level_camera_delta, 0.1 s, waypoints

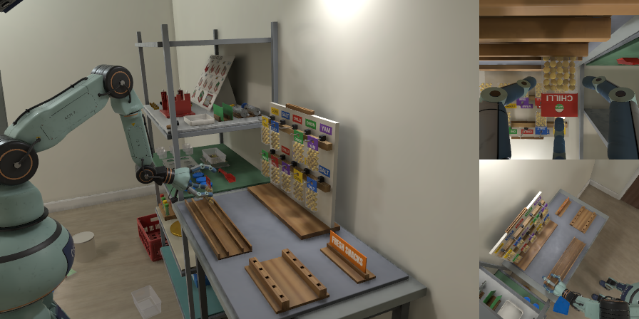R -145 540 1330, 86 38 33, -13 -46 88, 89, tips 0 -49 147, 43 25 147, -51 30 147. Base. Camera 636, -1 31 95, 100 4 0

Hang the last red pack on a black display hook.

R500500500500499499497t500506500i495497500m500500500 B500500500
